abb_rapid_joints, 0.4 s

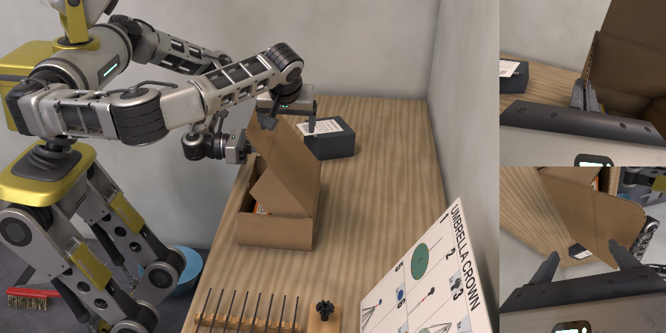R joints 102 27 -92 75 -57 74 -47, 518 -32 270, -3 53 -85, -100 -4 0, 92. L joints 58 39 -108 119 -44 -97 109, 467 140 125, 100 8 5, 8 -100 3, 2. Torso joints 321. Base. Camera 695 -1247 858, -18 85 -49, 98 20 -1
T_ROB_R: MoveAbsJ [102.4,27.4,-92.3,75.0,-57.3,73.6,-46.7], vmax, fine, tool0;
T_ROB_R: g_MoveTo 92.1;
T_ROB_L: MoveAbsJ [57.5,38.6,-108.4,118.7,-43.8,-96.7,109.5], vmax, fine, tool0;
T_ROB_L: g_MoveTo 2.1;
Set_torso [321.0];
Set_base [0.0,0.0,0.0];

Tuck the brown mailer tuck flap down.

T_ROB_R: MoveAbsJ [99.9,29.9,-95.2,87.8,-61.8,64.5,-39.4], vmax, fine, tool0;
T_ROB_R: g_MoveTo 73.5;
T_ROB_L: MoveAbsJ [57.6,38.6,-108.3,118.8,-43.3,-96.6,109.3], vmax, fine, tool0;
T_ROB_L: g_MoveTo 0.2;
Set_base [0.2,-0.1,0.0];
